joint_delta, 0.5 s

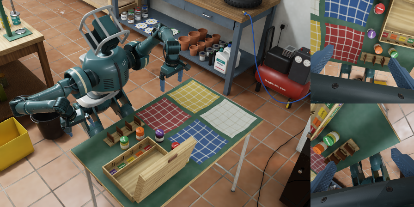R joints 45 94 -21 116 -58 101 -123, 310 -363 220, 0 34 -94, -43 -85 -30, 110. L joints 140 3 -128 51 -33 102 -144, 499 68 381, 0 0 -100, 0 -100 0, 110. Torso joints 265. Base. Camera 1367 -840 1333, -56 51 -65, 68 73 0

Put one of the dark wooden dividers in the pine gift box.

R735341262577445507597500 L500502501504498498502500 T501 B500500500
